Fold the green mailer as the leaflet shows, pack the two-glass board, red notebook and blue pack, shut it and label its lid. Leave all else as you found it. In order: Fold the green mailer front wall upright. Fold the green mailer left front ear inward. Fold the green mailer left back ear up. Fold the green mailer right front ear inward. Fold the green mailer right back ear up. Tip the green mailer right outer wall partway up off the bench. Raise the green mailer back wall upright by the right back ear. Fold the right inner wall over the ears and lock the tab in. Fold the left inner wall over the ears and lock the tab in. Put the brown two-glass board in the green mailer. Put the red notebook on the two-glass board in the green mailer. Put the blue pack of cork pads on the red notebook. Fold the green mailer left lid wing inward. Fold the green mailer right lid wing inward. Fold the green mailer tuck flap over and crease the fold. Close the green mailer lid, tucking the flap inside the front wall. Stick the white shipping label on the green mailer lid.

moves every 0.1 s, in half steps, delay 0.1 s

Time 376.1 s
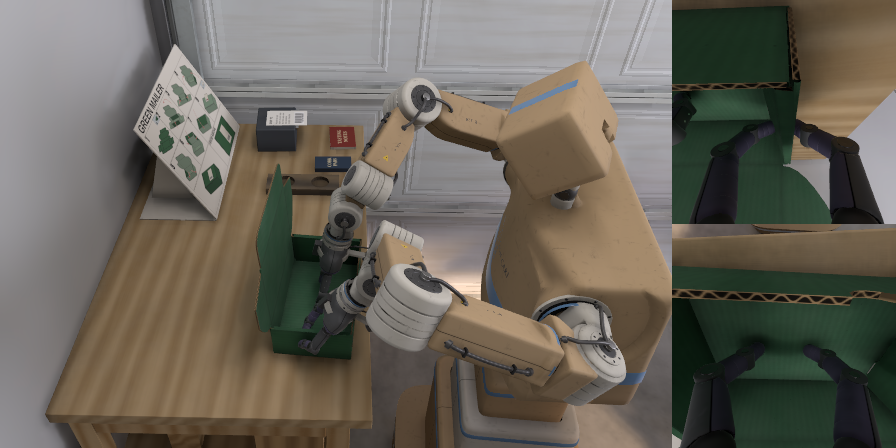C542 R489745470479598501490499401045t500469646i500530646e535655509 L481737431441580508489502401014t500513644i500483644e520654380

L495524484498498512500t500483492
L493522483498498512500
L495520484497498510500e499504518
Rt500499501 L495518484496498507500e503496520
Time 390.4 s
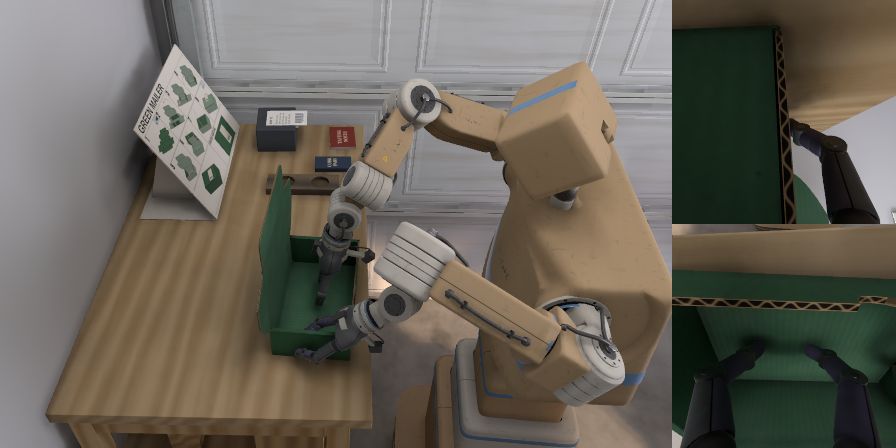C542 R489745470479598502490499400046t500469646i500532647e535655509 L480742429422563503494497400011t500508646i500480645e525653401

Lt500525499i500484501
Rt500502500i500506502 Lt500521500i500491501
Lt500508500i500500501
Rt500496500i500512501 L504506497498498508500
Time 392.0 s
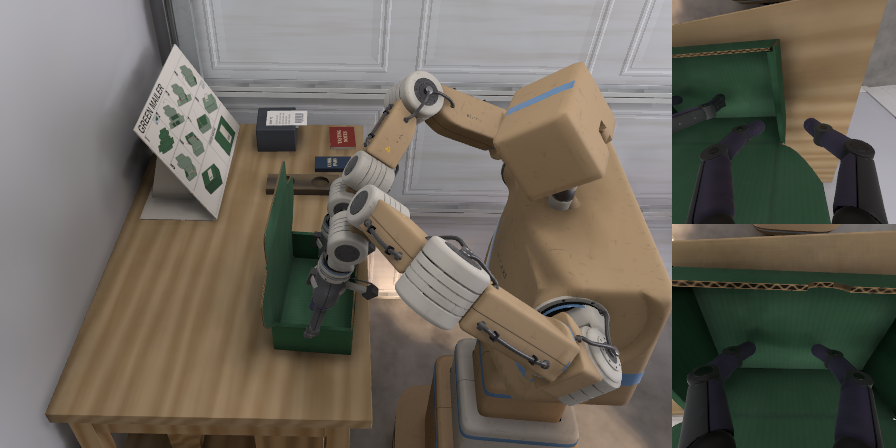C542 R489734470479598501490499401044t500468645i500529647e538649510 L486719430476597510487507401046t500531646i500469647e530638377

R511408526495500502500
R519424549486498504500e529454581
R529444581477494506500 L503500504
R537462597468492508500i500504499
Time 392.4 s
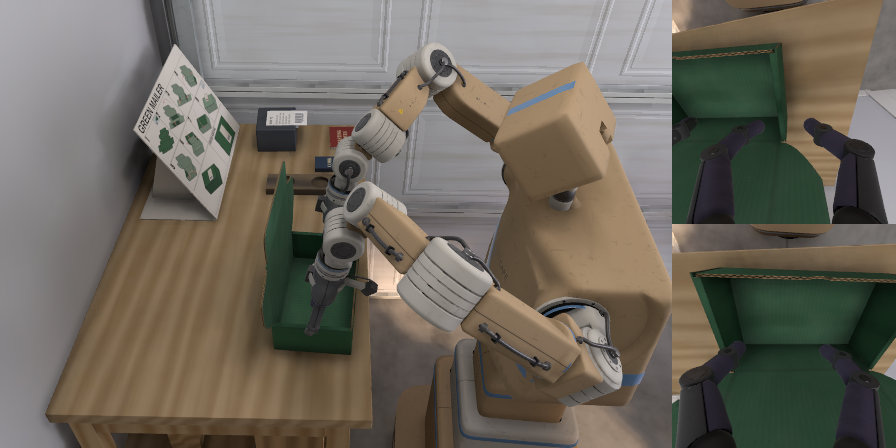C542 R492718479476597492491490401092t500445646i500553647e544639526 L486719430477597510487507401046t500531646i500469647e530638377

R528484570477494506500
R513494530
hold
hold
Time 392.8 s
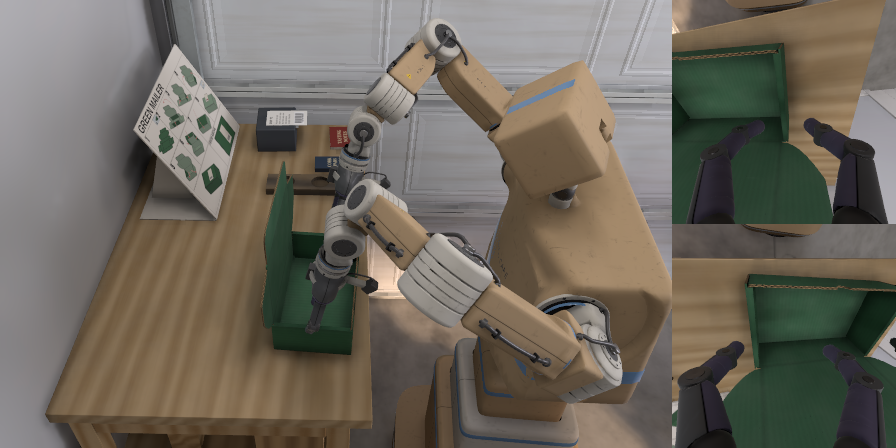C542 R495716488474595481494479402094t500445646i500555647e548641543 L486719431476597510487507401046t500531646i500469647e530638377

hold
hold
R503500499
L504498497
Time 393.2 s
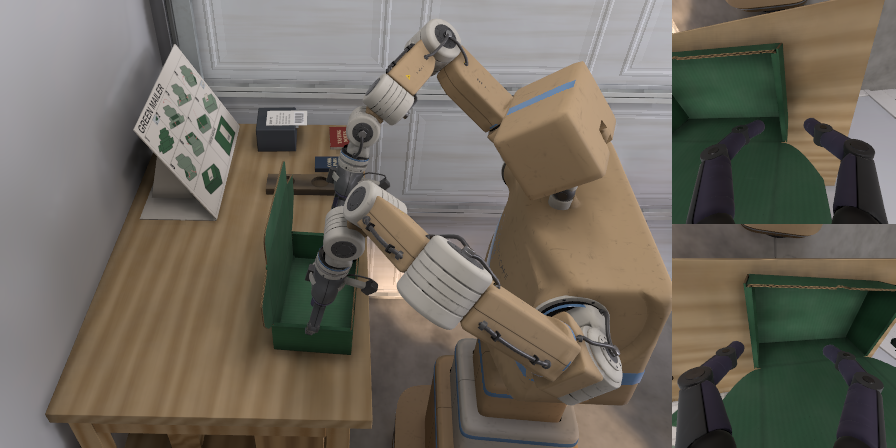C542 R495716488474595482494480402094t500445646i500555647e548641543 L486719431476597510487507401046t500531646i500469647e530638377

R502498496
hold
hold
hold
R524502549504500505500
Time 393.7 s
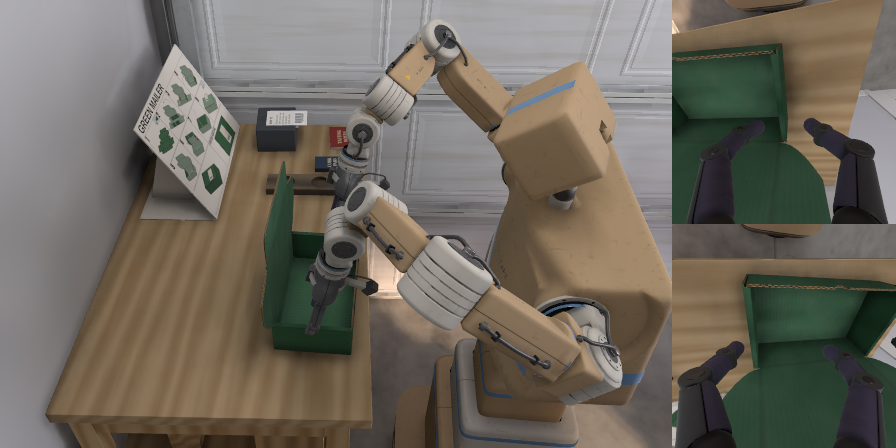C542 R495716487474595482494480402094t500445646i500555647e548641542 L486719430476597510487507401046t500531646i500469647e530638377

R540506599508500506500
R542506629509500509500e559508593
R527508631510500507500e558512583
R504510627511500508500e549520569
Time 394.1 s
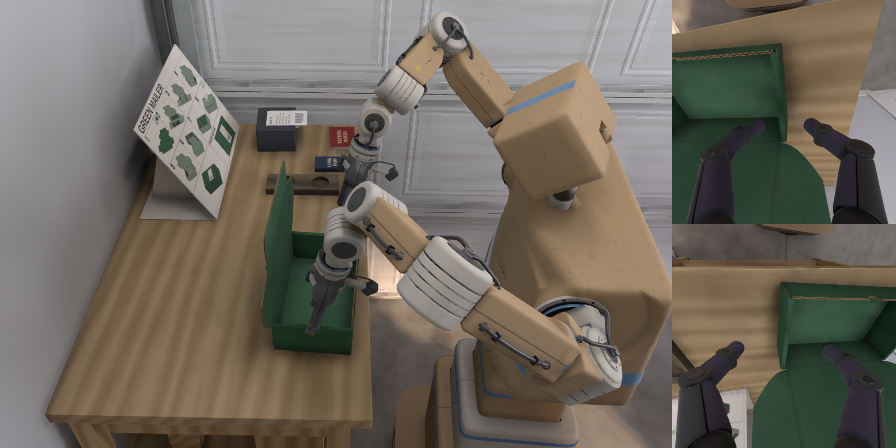C542 R501718507469594486495484401094t500445646i500555647e559642560 L486719430476597510487507401046t500531646i500469647e530638377

R485510628511500508500e539528558
R466510622512500507500e525530543
R453508618511500508500e510528528
R442510616511500508500e497536523
